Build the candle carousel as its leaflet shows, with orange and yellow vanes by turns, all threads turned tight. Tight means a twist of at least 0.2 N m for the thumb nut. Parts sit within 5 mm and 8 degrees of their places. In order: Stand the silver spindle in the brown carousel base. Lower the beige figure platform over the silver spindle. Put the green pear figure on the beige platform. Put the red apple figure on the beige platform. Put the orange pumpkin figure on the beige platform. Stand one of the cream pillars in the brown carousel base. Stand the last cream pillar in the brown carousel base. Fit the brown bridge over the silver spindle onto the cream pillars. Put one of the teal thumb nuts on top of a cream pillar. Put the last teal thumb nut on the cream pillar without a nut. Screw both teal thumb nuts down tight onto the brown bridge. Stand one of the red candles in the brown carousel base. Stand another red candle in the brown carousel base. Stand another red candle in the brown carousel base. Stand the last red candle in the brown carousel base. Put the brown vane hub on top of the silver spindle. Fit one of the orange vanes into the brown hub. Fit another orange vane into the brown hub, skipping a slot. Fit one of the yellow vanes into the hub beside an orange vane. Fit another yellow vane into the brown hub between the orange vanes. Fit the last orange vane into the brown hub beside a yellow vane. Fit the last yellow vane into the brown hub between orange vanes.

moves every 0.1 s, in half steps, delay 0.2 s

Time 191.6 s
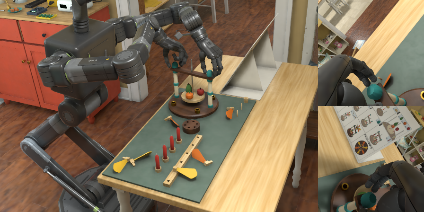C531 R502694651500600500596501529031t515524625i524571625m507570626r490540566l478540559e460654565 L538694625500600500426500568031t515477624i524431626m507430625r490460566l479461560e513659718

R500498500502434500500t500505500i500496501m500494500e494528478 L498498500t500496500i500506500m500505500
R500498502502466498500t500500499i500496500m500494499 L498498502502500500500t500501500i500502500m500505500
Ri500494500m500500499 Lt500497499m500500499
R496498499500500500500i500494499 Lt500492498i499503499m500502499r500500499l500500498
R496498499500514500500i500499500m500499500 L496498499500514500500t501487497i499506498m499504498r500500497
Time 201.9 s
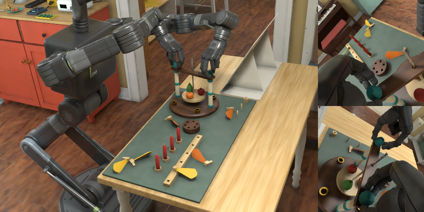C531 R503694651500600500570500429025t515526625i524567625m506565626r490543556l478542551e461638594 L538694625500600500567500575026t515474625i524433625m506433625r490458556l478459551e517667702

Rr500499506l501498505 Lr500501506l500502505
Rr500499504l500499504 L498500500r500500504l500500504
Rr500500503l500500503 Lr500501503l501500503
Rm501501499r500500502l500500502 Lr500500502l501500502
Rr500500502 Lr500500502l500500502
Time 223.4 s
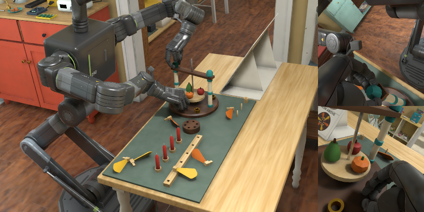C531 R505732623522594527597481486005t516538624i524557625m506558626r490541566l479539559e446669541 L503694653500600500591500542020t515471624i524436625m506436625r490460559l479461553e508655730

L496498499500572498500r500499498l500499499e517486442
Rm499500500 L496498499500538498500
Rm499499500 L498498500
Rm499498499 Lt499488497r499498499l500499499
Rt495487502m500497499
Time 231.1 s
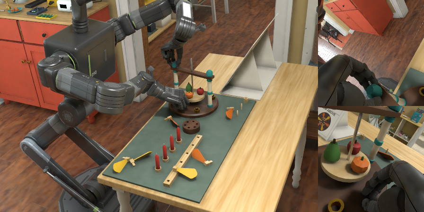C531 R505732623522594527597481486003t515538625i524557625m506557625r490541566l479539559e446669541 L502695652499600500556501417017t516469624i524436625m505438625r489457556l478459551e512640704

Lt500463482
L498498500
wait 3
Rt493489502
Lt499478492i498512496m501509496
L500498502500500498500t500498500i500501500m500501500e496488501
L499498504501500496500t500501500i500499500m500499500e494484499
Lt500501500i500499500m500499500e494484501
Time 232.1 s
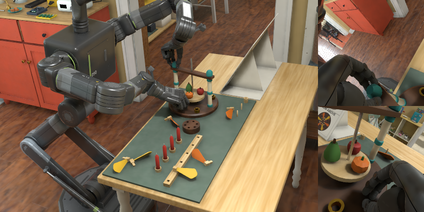C531 R505732623522594527597481486004t515538624i524557625m506557625r490541566l479539559e446669541 L502695652499600500557501418018t516470624i524436625m505438625r489457556l478459551e511639704

Lt500501500i500498500m500498500
Lt500501500i500497500m500498500
L500498500t500505500i500494500m500493500r500501502l500501502
Lt500506500i500496500m501494500r500502506l501502505
Lt500504500r500501504l500501504
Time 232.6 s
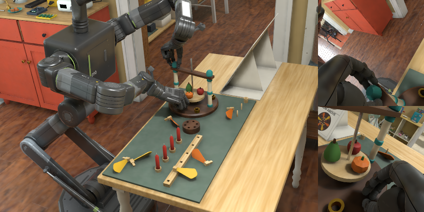C531 R505732623522594527597481486004t515538624i524557625m506557625r490541566l479539559e446669541 L502695653500600500557500418025t515474624i524433625m505435625r489457556l478459551e511637704

Lt500501500r501503504
Lt500499500r501502504l500500502
L498498500500486500500
L496498499500456500500r500500502e497498518
L496498499500428500500r499499502l501501503
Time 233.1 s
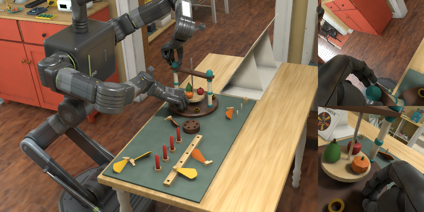C531 R505732623522594527597481486004t515538624i524557625m506557625r490541566l479539559e446669541 L503695653500600500557500418034t515478624i524429625m506429625r490461563l478460556e511637704

L498498500500408500500e492504553
L500498500500396500500e487506569
Rt494489502 L498498500498394500500e479502577
L498498500498398500500t500495500i500505500m500505500
L498498500500410500500
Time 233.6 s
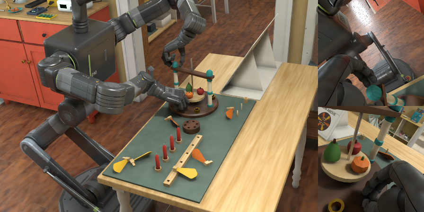C531 R505732623522594527597481486004t515538624i524557625m506557625r490541566l479539559e446669541 L503695653500600501598500480033t515478624i524429625m506429625r490460566l479461559e508638719

L496498499500436500500t499495500i500505500m500505500e483522558
Rt494490503 L498498500498468500500t499496500i500505500m500505500
Lt500501500i500505500m500506500
L498498498500500500500t500501500i500503500m500501499
L498500498500510500500t501485496i499506498m500507497r500500499l500500499
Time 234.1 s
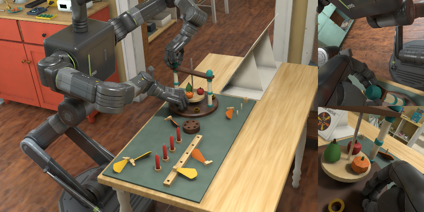C531 R505732623522594527597481486003t515538625i524557625m506557625r490541566l479539559e446669541 L502694653500600500592500538022t515472625i524436626m506435626r490460566l479461559e504641731

Rt494488501 L500500500500528500500t503469488i498512495m500513493r500500497l500500498
L500498500500546500500t505458480i497519492m499519490l501500497
L498498498502558500500t504461481r500500497l501499497
L498498498502564500500m500520491r500500497e519492445
L496498497500568500500t501463482r500500497l501499498
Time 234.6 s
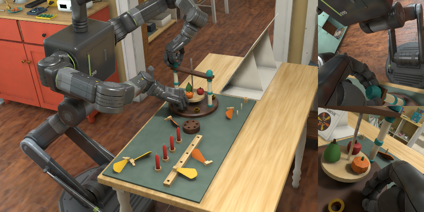C531 R505732623522594527597481486004t515538624i524557625m506557625r490541566l479539559e446669541 L502695653500600500599500515017t518469624i525439625m504437625r490460563l479461557e507642724

L496498499500568500500t499463482i495519492m501518491r500500497l500500498e510484447
Rt494488501 L498498502500568498500
L498498502502564498500t496462481r500499497l500500498e506488458
Rt494488502 L498498502502556500500
L498498502500542500500
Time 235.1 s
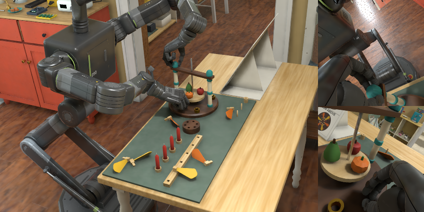C531 R505732623522594527597481486004t516538624i524557625m506556625r490541566l479539559e446669541 L502695653500600500590500456016t522469624i524438625m505438625r490460559l479460554e510639711

L498498502500522500500t494463482m500517492r500499499l500499499
Rt493489502
Lt492462481m500516492r500499499l500499499
hold
Rt493489502 Lt496478492i498511496m500509496
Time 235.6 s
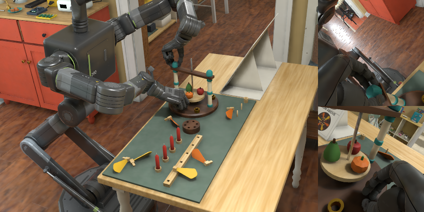C531 R505732623522594527597481486004t515538624i524557625m506556625r490541566l479539559e446669541 L502695653500600500576500435016t522469624i524438625m505439625r490458557l478459551e511639708

Lt499498500i500501500m500501500
Lt500501500i500499500m500499500r500500501
Lt499501500i500499500m501498500l500500501
Rt493489502 Lt499501500i500498500m501498500
Lt499502500i500497500m500498500
Lt497507500i500492500m500492500r500500502l500500502
Rt494490502 Lt494508500m500492500
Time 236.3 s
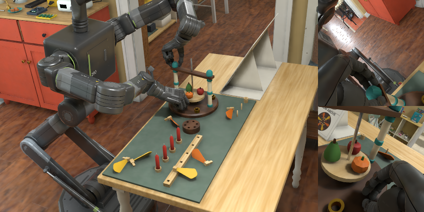C531 R505732623522594527597481486004t515538624i524557625m506556625r490541566l479539559e446669541 L502695653500600500576500435022t523472624i524435625m505436625r490458557l478459552e511639708

Lt494505500m501494500r500501506l501502504
Lt496501500l501501503
Lr500501505l500500503
R495506495t494488502m500501500 L498488498t499499500l500500502
R490490490 L498470498r500500502e492480499
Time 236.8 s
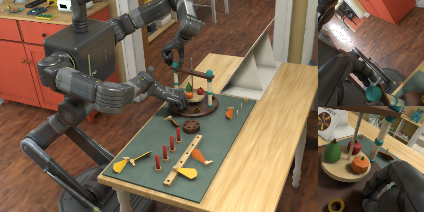C531 R505732623522594527597481486004t515538624i524557625m506556625r490541566l479539559e446669541 L502695653500600500576500435037t517479624i524428625m506428625r490459563l478460556e511639708

R486470479t495482502i500506500m500506500 L500456502500496500500l500500501
R482454466498500500500t498480501i500511500m500511500 L502454511498488500500t499500500l500500501
R479448449496500501500t503495499m500510500 L510458522494476499500
R476454424493498503500t505503498i500506500e438444452 L523466541492462500500l501501501
R476464404491498504500t504507498e421444444 L533476553489450502500
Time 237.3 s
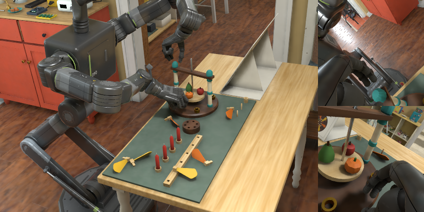C531 R502726618521594526597482486032t510518626i524564625m506565625r490541566l479539559e440662535 L503686654500600499580499440036t515479624i524428625m506428625r490460566l478460559e508635713

R476470392487496506500t502504499e410448446 L536482556487442504500
R476474390487496506500e405458452 L533486553487438506500
R476476390487496506500e406462460 L531490551487434506500
R474482389484496507500e412468469 L530494548486434508500e483518546
R477484388484496507500e415474476 L530494548486436510500e462538574
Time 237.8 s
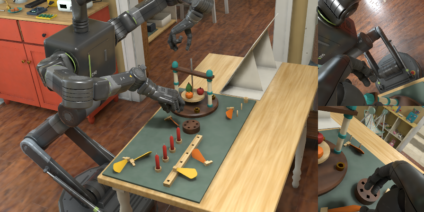C531 R496717591517597517598484491028t515525624i524568625m506568625r490541566l479539559e417650522 L512681667500599488599498486036t515479624i524428625m506428625r490460566l479461559e501640735

R477484388484496507500e418480482 L528492546484434511500e460548574
R477488388487496506500e420496483 L526494546483434513500e456550569
R478494392489496506500e428516484 L526494546485436515500e456546561
R479504398489496504500e439524486 L526496546484436517500e451542556
R483512417491498504500e455530489 L528496544486436520500e454546550
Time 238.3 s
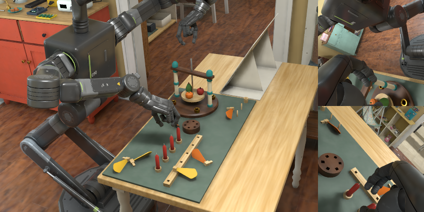C531 R490714560511599505599489496028t515525624i524568625m506568625r490541566l479539559e395647516 L520679680501597474589511545036t515479624i524428625m506428625r490460566l479461559e490652754

R490520445e475530493 L528496546486438522500e453550546
R495520473498498502500 L530498548486438522500
R498512489 L530498548485438524500
R498502498498500500500 L531498551485440526500
L533496553485442526500
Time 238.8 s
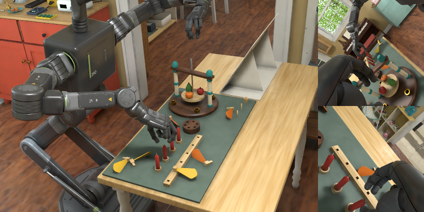C531 R487718544508600500600492499028t515525624i524568625m506568625r490541566l479539559e388653515 L528679692501592462545534583036t515479624i524428625m506428625r490460566l479461559e477664765

L535496553485446526500e460540517
L534496555487452524500
L531496551490462520500
L525496539493474513500
L516498523497484507500
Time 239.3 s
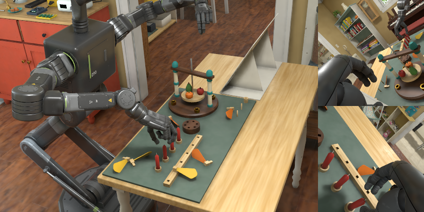C531 R487718544508600499600492498028t515525624i524568625m506568625r490541566l479539559e388653515 L538678706501587450491550586036t515479624i524428625m506428625r490460566l479461559e468673770

L506498509
hold
hold
hold
hold
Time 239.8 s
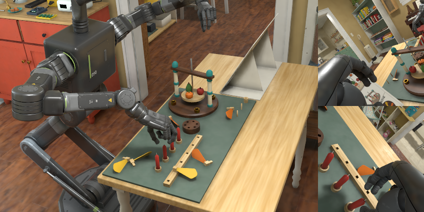C531 R487718544508600499600492498028t515525624i524568625m506568625r490541566l479539559e388653515 L541678711502586448480551584036t515479624i524428625m506428625r490460566l479461559e467673770

R498500498
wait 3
R500518498
R502536498t500502500i500498500m500497500
R502544500t500504500i500496500m500495500
R502540498i500496500m500495500
R500524498t500503500i500495500m500495500
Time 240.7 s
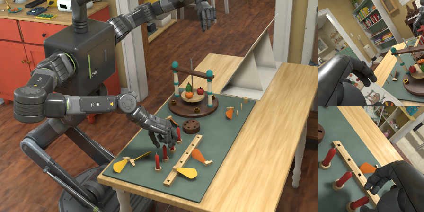C531 R488724544508600499600492498024t515527624i524566625m506566625r490541566l479539559e390656514 L541678710502586448481551584036t515479624i524428625m506428625r490460566l479461559e467673770

Rt500503500i500495500m500495500
R498498500t500503500i500495500m500495500
Rt500503500i499495500m500495500
Rt500503500i499495500m500495500
Rt500504500i500495500m500495500
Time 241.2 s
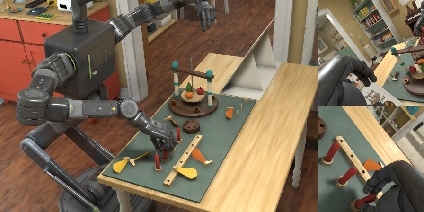C531 R488727544508600499600492498012t515531624i524559625m506558625r490541566l479539559e391657514 L541678710502586448481551584036t515479624i524428625m506428625r490460566l479461559e467673770

Rt500499500i500495500m500499500
Ri500495500
Rt500505499i499499499m500497498r500500499
Rt501511498i499499499m500495498r500500497l500500498
Rt501510498
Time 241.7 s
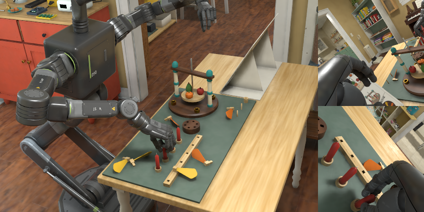C531 R488727544508600499600492498009t515531624i524553626m506556626r490541566l479539559e391657514 L541678710502586448481551584036t515479624i524428625m506428625r490460566l479461559e467673770

Rt500508498i500498499r500500497l500500497
Rt500506498i499497498m499495498r500500497
R498496498l500500498
R498480500i499497499r500500497l500501498
R498462500e492480500
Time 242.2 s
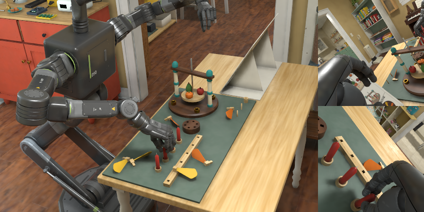C531 R488727544508600499600492498007t516533624i523554625m506555626r490541562l479539556e391657514 L541678710502586448481551584036t515479624i524428625m506428625r490460566l479461559e467673770

R498454500t500507498r499501497l500501498e491476502
R498458500e491482502
R498472500e494490501
Re502496502
R500500498
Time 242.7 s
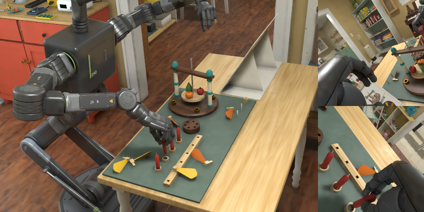C531 R488718544508600499600492498006t516533624i523554625m506555626r490541558l478541553e389653515 L541678711502586448481551584036t515479624i524428625m506428625r490460566l479461559e467673770

hold
hold
hold
R500478502
R503456507
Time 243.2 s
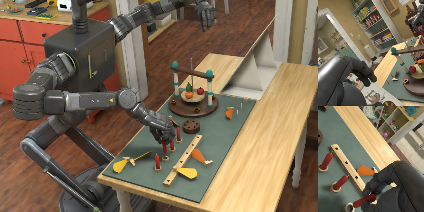C531 R488718544508600499600492498006t516533624i523554625m506555626r490541558l478541553e389653515 L541678710502586448481551584036t515479624i524428625m506428625r490460566l479461559e467673770

R512432525
R520422546t499507498i500498499r500501499l500500499
R533426571e555450519
R544438592500500502500e580442529
R549456605e595446538
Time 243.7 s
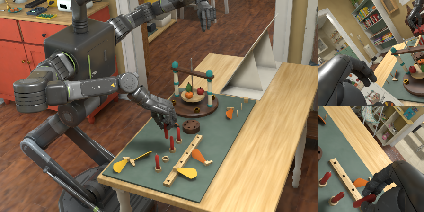C531 R492702554508600499600492498006t515533624i524554625m506555626r490542557l478541552e395645517 L541678710502586448481551584036t515479624i524428625m506428625r490460566l479461559e467673770

R552470612e603454548
R552486612498500500500e604462554
R550502609e603474560
R550516609e603490566
R551530607500500500500e602498574
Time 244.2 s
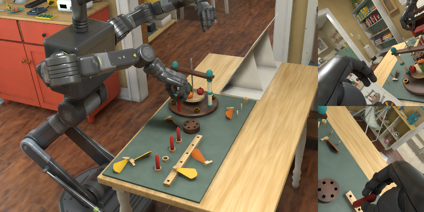C531 R506695583507600498600493499006t515533624i524554625m506555626r490542557l478541552e422633530 L541678711502586448481551584036t515479624i524428625m506428625r490460566l479461559e467673770

R548542603
R545550598t499508498
R540558589t499509498m500495498r500501499l501501499
R533560573498500500500t499510497i499497499e568532572
R520554546m500494497
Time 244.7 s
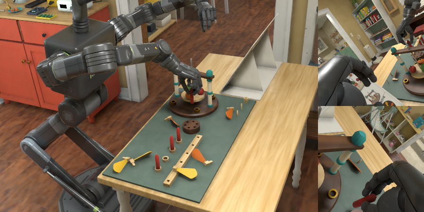C531 R519708611506600498600494499006t515533624i524554625m506555626r490542557l478541552e446638550 L541678711502586448481551584036t515479624i524428625m506428625r490460566l479461559e467673770

R508540524500500498500
R501522506
hold
hold
hold
